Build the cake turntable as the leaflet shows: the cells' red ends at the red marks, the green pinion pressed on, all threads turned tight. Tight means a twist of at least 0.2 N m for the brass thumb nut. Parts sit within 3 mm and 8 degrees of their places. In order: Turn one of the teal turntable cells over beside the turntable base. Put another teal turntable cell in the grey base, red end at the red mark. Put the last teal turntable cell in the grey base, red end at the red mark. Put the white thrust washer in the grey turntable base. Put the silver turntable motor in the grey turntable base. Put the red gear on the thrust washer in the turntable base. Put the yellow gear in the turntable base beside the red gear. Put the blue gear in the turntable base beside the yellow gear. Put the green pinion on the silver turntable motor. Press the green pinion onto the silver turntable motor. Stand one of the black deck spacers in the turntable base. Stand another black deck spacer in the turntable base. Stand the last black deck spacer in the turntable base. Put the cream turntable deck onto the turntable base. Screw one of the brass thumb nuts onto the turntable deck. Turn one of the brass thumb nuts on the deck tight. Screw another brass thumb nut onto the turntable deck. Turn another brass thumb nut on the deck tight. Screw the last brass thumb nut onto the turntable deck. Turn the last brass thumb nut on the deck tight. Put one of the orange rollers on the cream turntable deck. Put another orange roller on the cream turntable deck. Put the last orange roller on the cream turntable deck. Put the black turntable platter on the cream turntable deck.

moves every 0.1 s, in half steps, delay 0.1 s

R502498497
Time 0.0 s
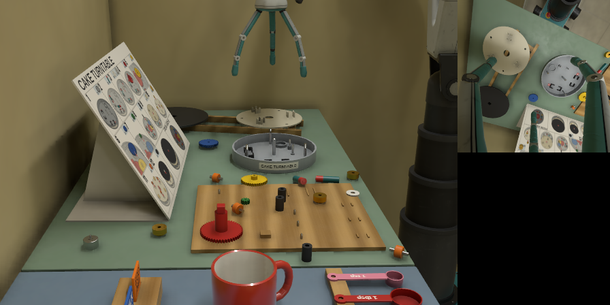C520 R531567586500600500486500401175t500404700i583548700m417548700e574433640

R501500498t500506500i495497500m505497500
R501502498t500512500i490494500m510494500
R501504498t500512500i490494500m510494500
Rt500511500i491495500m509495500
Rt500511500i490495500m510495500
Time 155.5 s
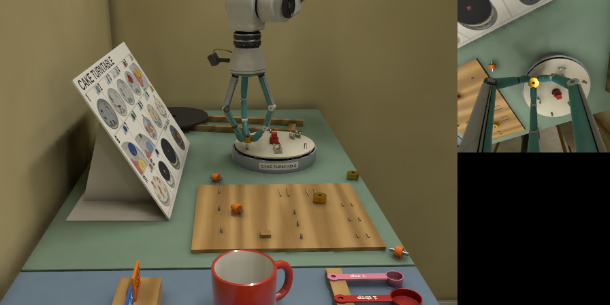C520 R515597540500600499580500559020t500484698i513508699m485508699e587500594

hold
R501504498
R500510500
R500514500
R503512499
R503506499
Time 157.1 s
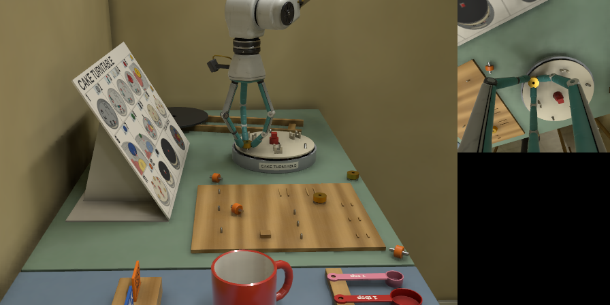C520 R515600540500600499581500559020t500484698i513508699m485508699e586500593

R503500499500638500500
R503500499501648498500
R501500498501650498500
R501500498500652500500
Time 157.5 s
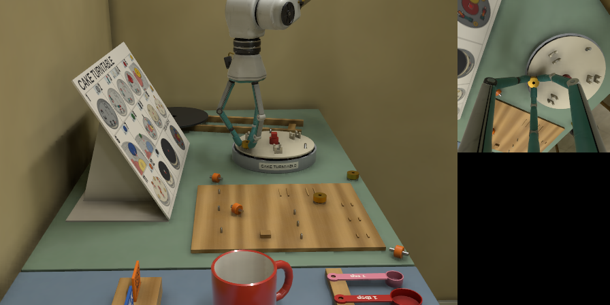C520 R515600541500600500600500499020t500484698i514508699m485509699e586501593

R501500498500652500500e497498501
R501500498500652500500
R501500498500652500500
R501500498500652500500m513490495
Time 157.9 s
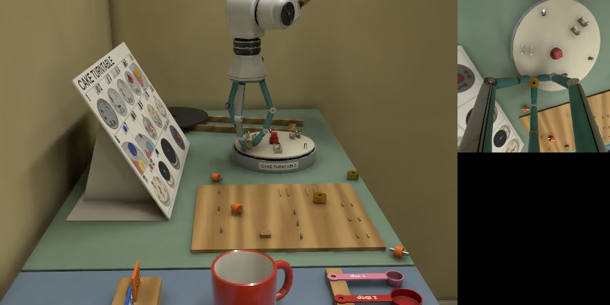C520 R515600540500600500554500416020t500484698i514508699m486509698e586501593

R501500498502652501500
R500500500500652500500
R500500500500652500500
R500500500500652500500e497496501
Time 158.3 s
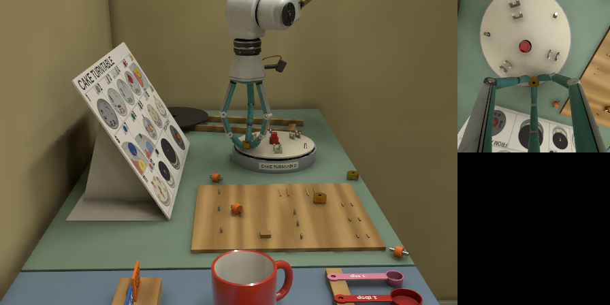C520 R515600540500600500470500405020t500484698i515507699m486509698e586501593

R500500500500652500500i486496496m512490495
R500500500500652500500
R500500500500652500500
R501500503500652500500
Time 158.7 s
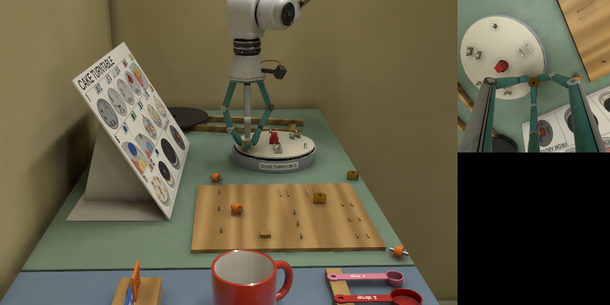C520 R515600540500600500407500463020t500484698i514507699m486508698e586501593

R501500503500652500500
R502500501500652500500
R502500501500652500500
R502500501500652500500i486497496m511490496
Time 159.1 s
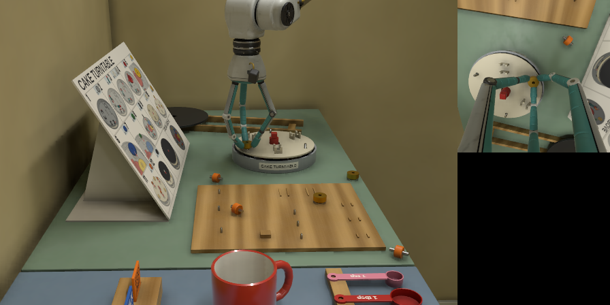C520 R515600540500600500412500548020t500484698i514507699m486508698e586501593

R502500501500652500500
R502500501501652498500
R503500502501652498500
R503500502500644500500
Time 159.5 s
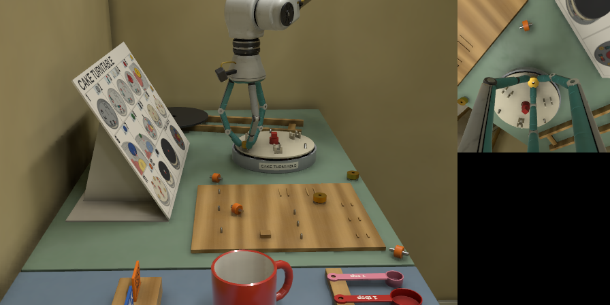C520 R515600540500600500481500598020t500484698i513508699m485507699e586502593

R504500500500602500500
R504500500500556500500
Ri488496496m513492495
hold
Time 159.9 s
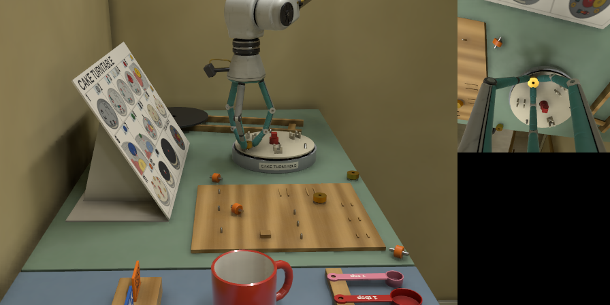C520 R515600540500600500535500594020t500484698i513508699m485507699e586502593

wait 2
R503500499500504500500t500504499i494498498m507496498
R503500499500498500500t500501500i500500501m500500501
R503500499500456500500t500499500i501500500m499500500
R503500499500406500500t500498500i501501500m499500500
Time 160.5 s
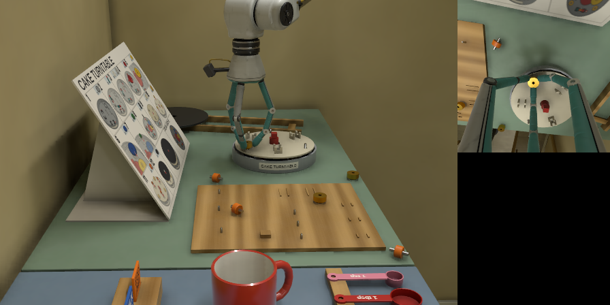C520 R515600540500600500537500593021t500483699i514508699m484508699e586502593

R503498499500366500500t500498499i502501499m499501499
R503496499499352502500t500498500i502502500m498502500
R503496499499348502500t500497500i503502500m497502500
R503496499499348502500i504502500m497502500
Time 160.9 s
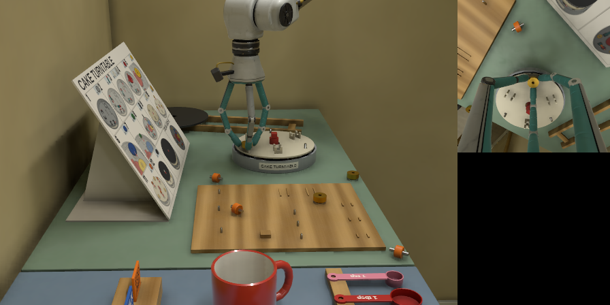C520 R515601540501600500474500597026t500480698i516510699m482509699e586502593

R503496499500346500500t500497500i504502500m498502500
R503496499500346500500t500498501
R504496498500346500500
R504498498500348500500t500499501
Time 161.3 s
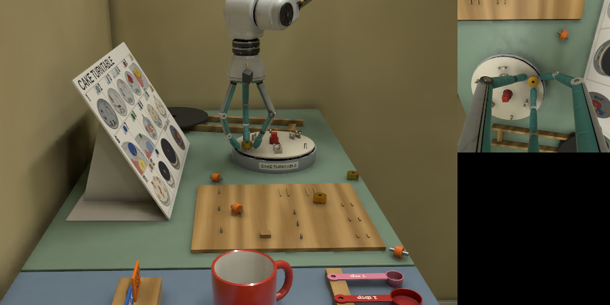C520 R515600541501600500408501540034t500477699i520512699m479511699e586502593

R504496498499348502500i501500500e497496501
R501496498499348502500
R501496498499346502500
R503498499500346500500
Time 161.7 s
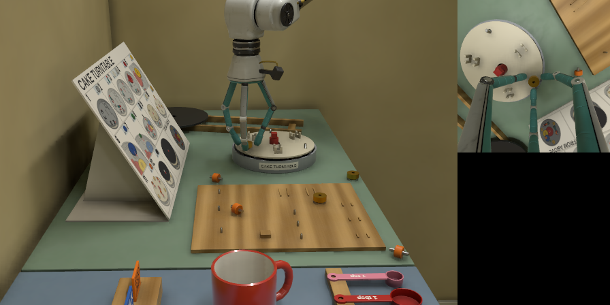C520 R515600540500600500411500454035t500476700i521512699m479512699e586502593

R503498499500346500500
R503496499502348501500
R504496498502348501500
R504496498500348500500
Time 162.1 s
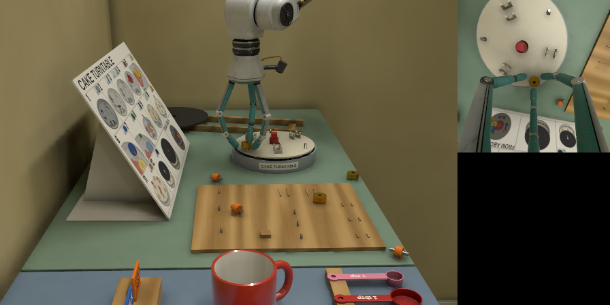C520 R515600541500600500481500402035t500476700i521512699m479512699e586502593

R504496498500346500500
R503498499500346500500e499496502
R503496499499346502500
R503496499499348502500
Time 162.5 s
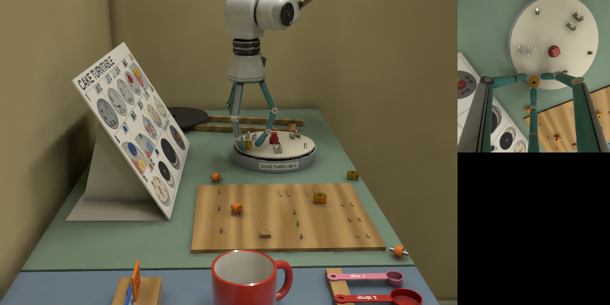C520 R515600540500600500565500424035t500476700i521512699m479512699e586502593

R503496499500348500500
R503496499500348500500
R501496498500346500500
R503498499499354502500
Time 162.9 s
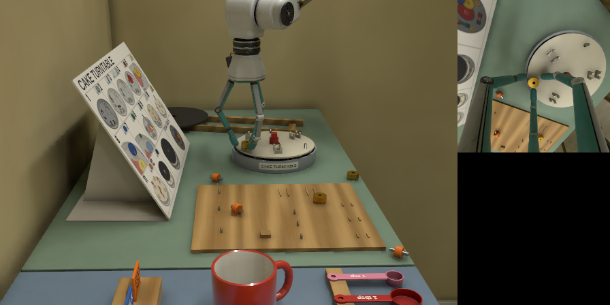C520 R515600541500600500600500503035t500476700i521512699m479512699e586502593

R503496499499396502500
R503496499
hold
hold
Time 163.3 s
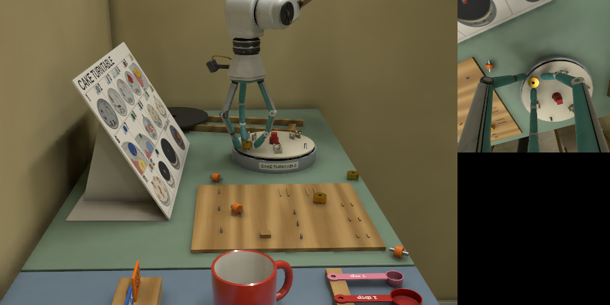C520 R515600541500600499577500564035t500476700i521512699m479512699e587502593

hold
R504498498500502500500t500503500i498499501m502499501
R504498498500506500500t500509500i493496501m507497501
R504498498500508500500t500505500i491495500m508496500
R504498498502510501500t500505500i495497500m505497500
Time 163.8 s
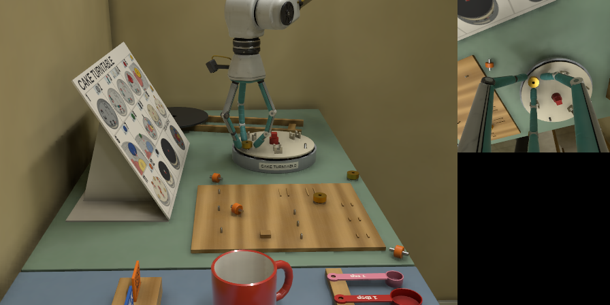C520 R515600540500600499577500564030t500480700i519511700m482510700e587502593

R504496498502510501500t500503499i498499499m503498499
R504496498500518500500t500508498i493496497m508495497
R503498499500556500500t500509497i490495496m511493496
R503498499500600500500m510494496
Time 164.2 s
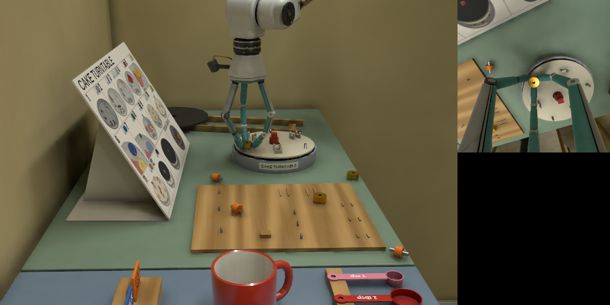C520 R515600540500600500581500559022t500483700i515508700m485509700e586502593

R503496499500634500500m509493496e499496502
R503496499500646500500
R503496499500650500500i490496496
R503496499500650500500t500509497i488495496m510492496
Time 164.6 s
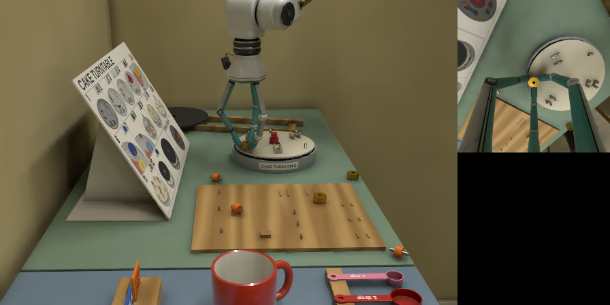C520 R515600540500600500600500497020t500483699i515508699m486509699e586502593

R504496498500650500500t500510496i487494495m512491495
R504496498500650500500t500511496i486493495m513490495
R504496498500650500500
R504496498500650500500
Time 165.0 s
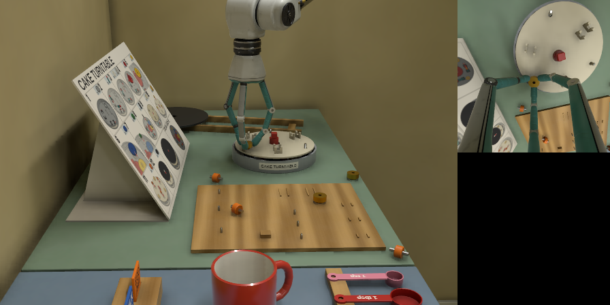C520 R515600540500600500562500421020t500484699i514508699m486509699e587502593

R502496497500650500500t500510497e496496500
R501496498500650500500
R501496498500650500500
R503496499500650500500
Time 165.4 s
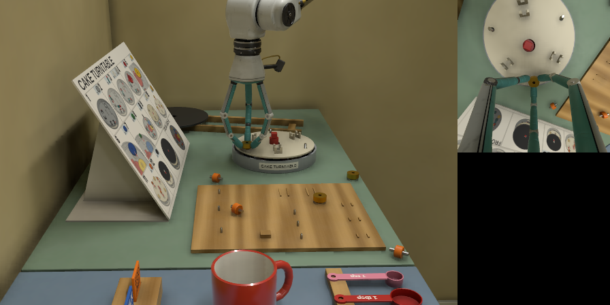C520 R515600540500600500479500402020t500484699i514508699m486508699e586502593

R503496499500650500500
R503496499500650500500
R501496498500650500500
R501496498500650500500
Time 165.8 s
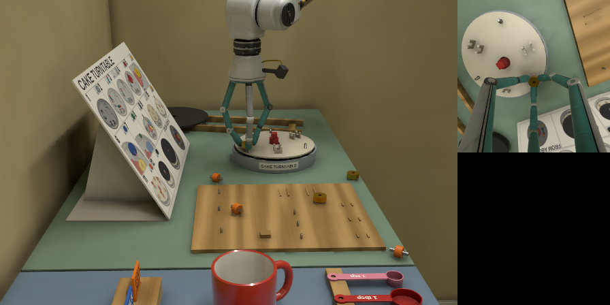C520 R515600540500600500411500454020t500484699i514508699m486508699e586502593

R501496498500650500500
R503496499500650500500
R503496499500650500500
R503496499500650500500e501496503
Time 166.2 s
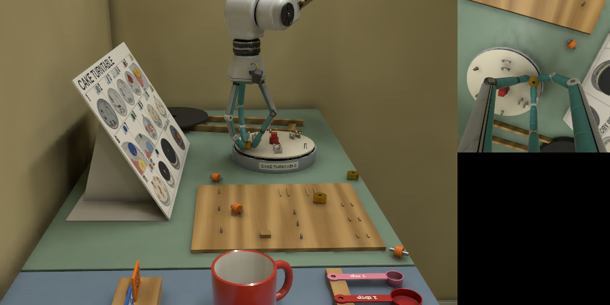C520 R515600540500600500408500539020t500483699i514507699m486508699e586503593

R503496499500650500500
R503496499500650500500
R503496499500650500500
R503496499500642500500
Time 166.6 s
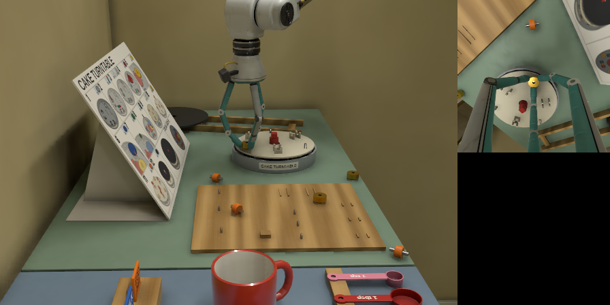C520 R515600540501600500471500596020t500483699i514508699m486508699e586502593

R503496499502602501500
hold
R503496499500518500500t500507498i491496497m508495497
R503496499500504500500
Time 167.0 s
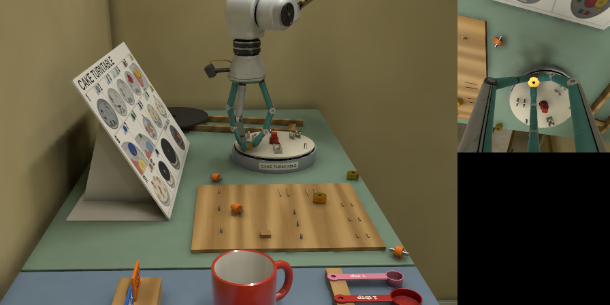C520 R515601540500600500535500594020t500483699i514507699m486508699e586502593

hold
hold
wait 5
R503496499500504500500t500504499i495498499m504497499
R503496499500498500500t500501500i500500501m500500501
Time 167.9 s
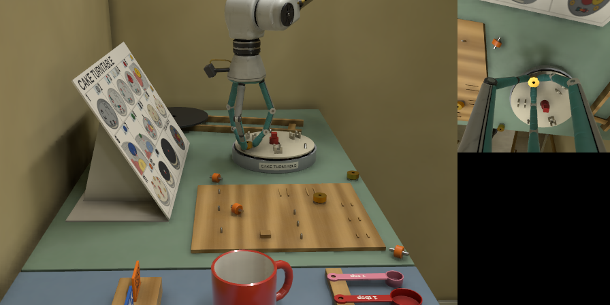C520 R515600540500600500536500593020t500483699i514508699m485508699e586503593

R503496499500456500500t500499500i501500500m499500500
R503496499500406500500t500498500i501501500m499501500
R503496499500366500500t500498499i502501499m498501499
R503496499499352502500t500497500i502501500m498502500
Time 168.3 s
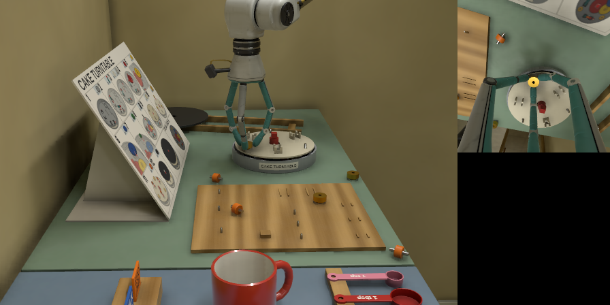C520 R515600540500600500517500599024t500481699i516508700m483509700e586503593

R503498499499348502500t500496500i505503500m496503500
R503496499499348502500
R503498499500346500500
R504498498500346500500t500499501
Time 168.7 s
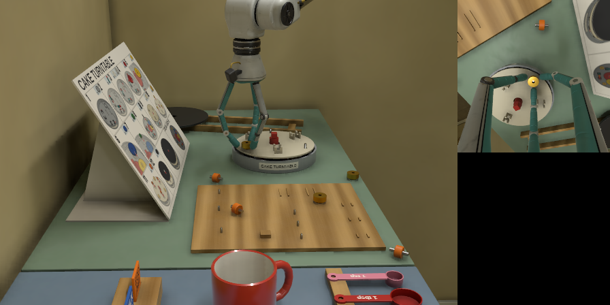C520 R515600540500600500435500576033t500477699i520511700m480512700e587503594

R504498498500346500500
R504496498500348500500t500499500
R503496499500348500500
R503498499500346500500e497496501
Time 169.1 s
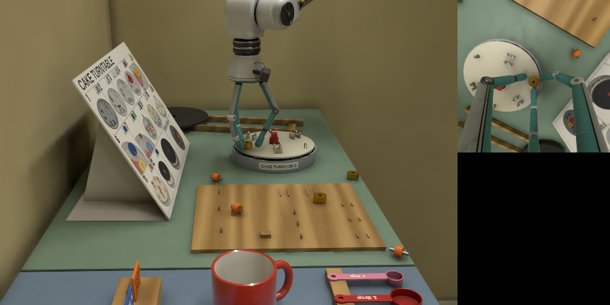C520 R515600540500600500400500497035t500476700i521512700m479512700e587503593

R501498498499346502500
R501496498499346502500
R503496499500348500500
R503496499502348501500
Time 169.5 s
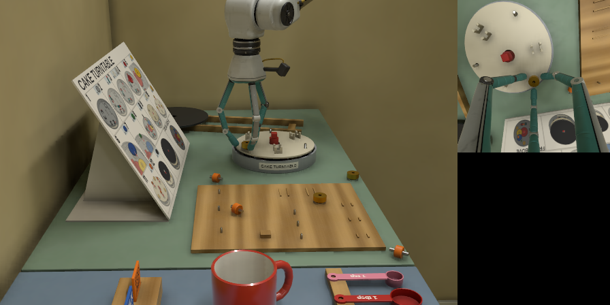C520 R515600540500600500440500420036t500475699i521512700m479512700e587503593

R504498498502348501500
R504496498499346502500
R503496499500346500500
R503498499500346500500
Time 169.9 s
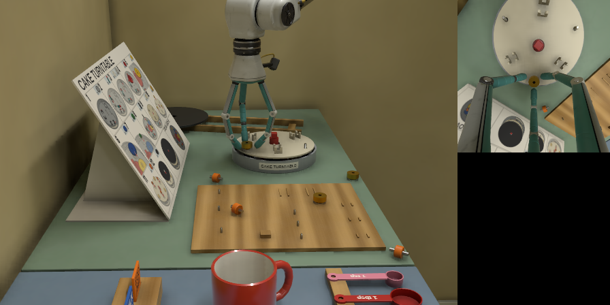C520 R515600540500600500525500403036t500475699i521512700m479512700e587503593

R503498499500346500500
R501498498499346502500e499496502
R503496499499348502500
R503496499499348502500
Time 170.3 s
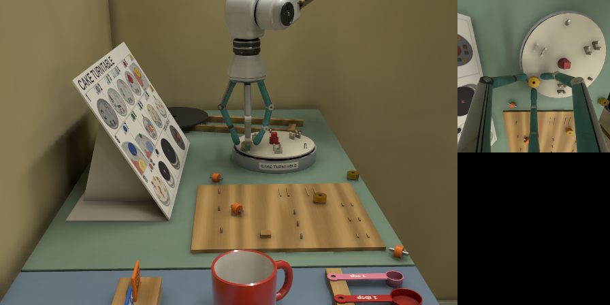C520 R515600540500600500592500460036t500475699i521512700m479512700e587503593

R504496498502348501500
R504498498502354501500
R504498498500396500500
R503498499500444500500
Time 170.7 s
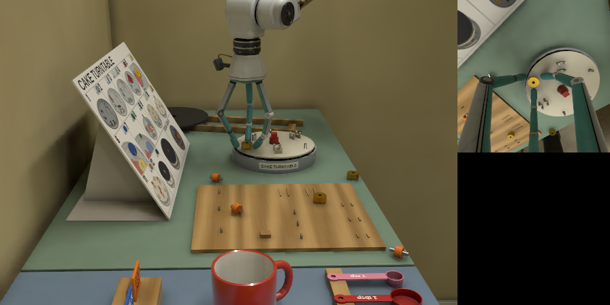C520 R515600540500600500589500545036t500475699i521512700m479512700e587503593

hold
hold
hold
R504496498500504500500t500502500i497499500m503498500
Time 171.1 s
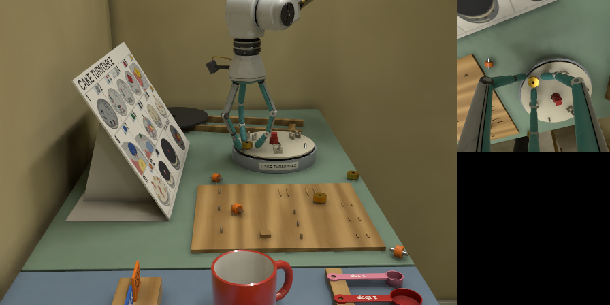C520 R515600541500600500575500566036t500475699i521512700m479512700e587503593

R504496498500508500500t500508500i495498500m505497500
R504496498500510500500t500510500m505497500
R501498498500510500500t500505500i495497500m505497500
R503498499500510500500t500499500i496497500m504497500
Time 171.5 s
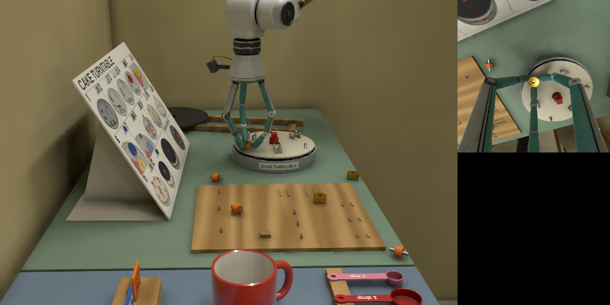C520 R515600540500600500578500563024t500483700i517510700m484510700e587503593

R503498499500518500500t500503499i498498499m503498499
R504498498500556500500t500508497i494496497m508495496
R502498497500600500500t500513496i489494495m513492494
R501498498500632500500t500513496i487494495m513490494
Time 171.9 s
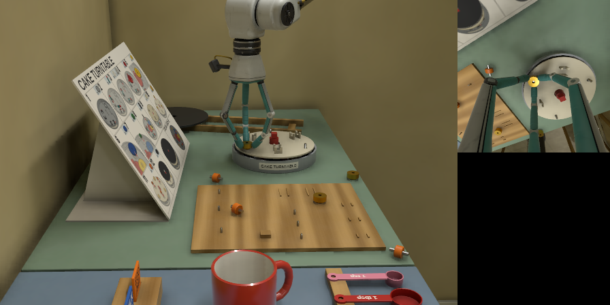C520 R515600540500600500585500553021t500483699i515508699m486509700e587503593

R503496499500646500500t500510497i489495496m510491496
R503496499502650501500t500508498i490496497m508491497e499496502
R503496499502650501500t500509497i489495496m510490496
R503496499500650500500t500511497i488494496m511490495
